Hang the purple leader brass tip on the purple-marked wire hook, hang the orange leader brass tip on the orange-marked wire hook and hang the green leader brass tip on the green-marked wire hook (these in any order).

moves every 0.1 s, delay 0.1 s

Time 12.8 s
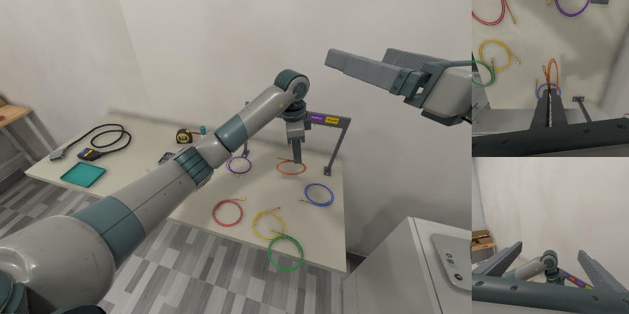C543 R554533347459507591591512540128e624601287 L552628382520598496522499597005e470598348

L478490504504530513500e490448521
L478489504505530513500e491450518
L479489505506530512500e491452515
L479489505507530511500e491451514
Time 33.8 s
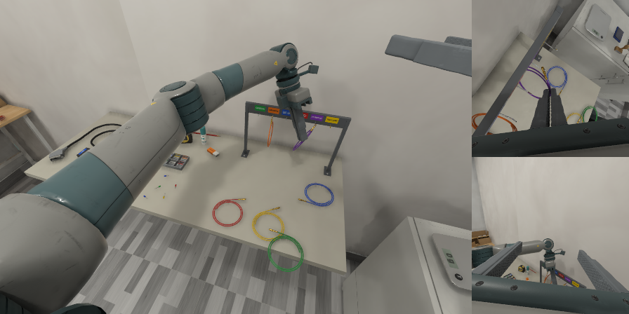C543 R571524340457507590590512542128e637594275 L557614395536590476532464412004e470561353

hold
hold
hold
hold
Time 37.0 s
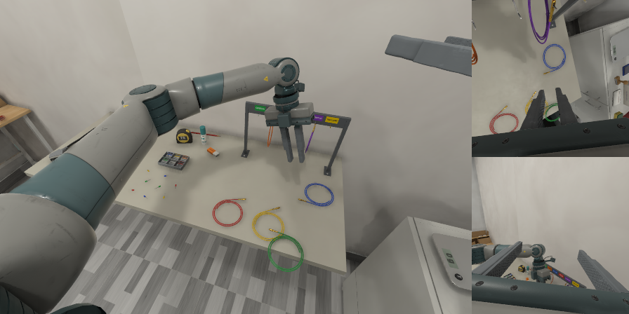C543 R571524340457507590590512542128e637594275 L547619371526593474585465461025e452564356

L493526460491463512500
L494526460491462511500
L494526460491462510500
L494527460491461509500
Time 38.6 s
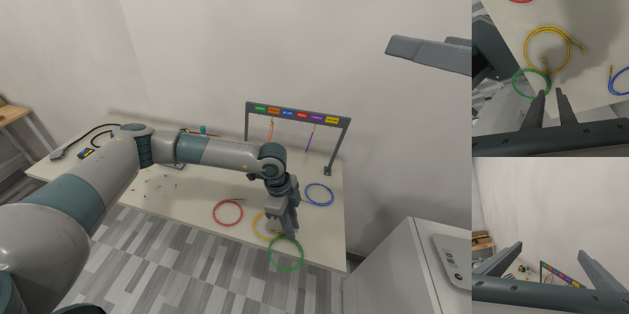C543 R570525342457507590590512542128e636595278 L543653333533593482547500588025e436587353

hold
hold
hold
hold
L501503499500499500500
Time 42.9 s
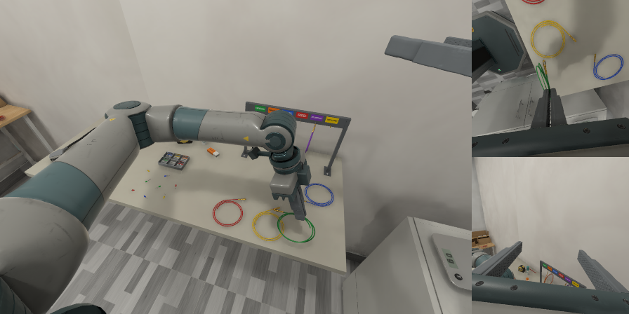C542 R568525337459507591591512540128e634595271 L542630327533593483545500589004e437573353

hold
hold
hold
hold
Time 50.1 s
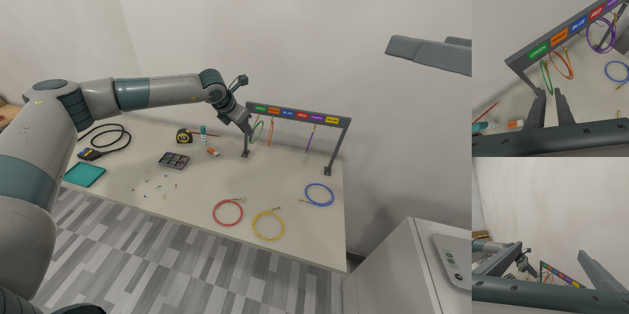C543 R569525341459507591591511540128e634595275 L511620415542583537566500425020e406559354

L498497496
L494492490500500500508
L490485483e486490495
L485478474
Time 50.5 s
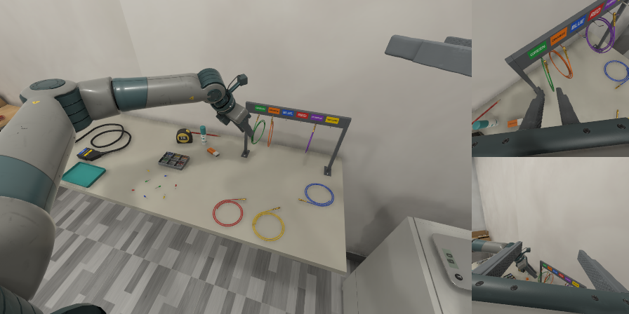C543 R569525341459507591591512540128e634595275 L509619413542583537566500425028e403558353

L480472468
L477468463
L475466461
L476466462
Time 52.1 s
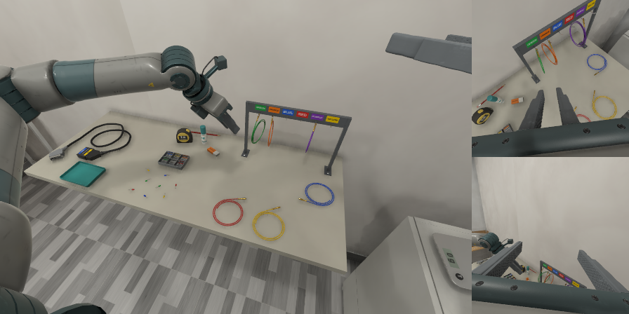C543 R570524342457507590590511542128e637594278 L496600393541583537567500426028e388548342

hold
hold
hold
hold
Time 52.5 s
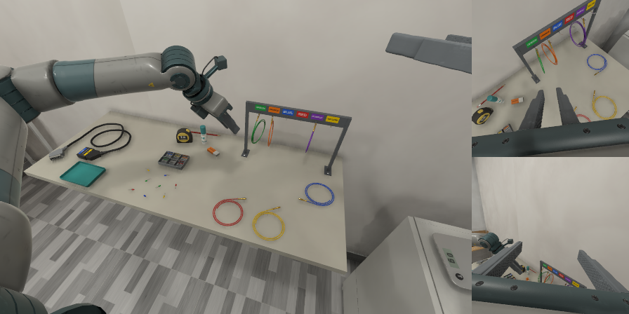C543 R570524342457507590590511542128e637594278 L496600393541583537567500426028e388548342

done
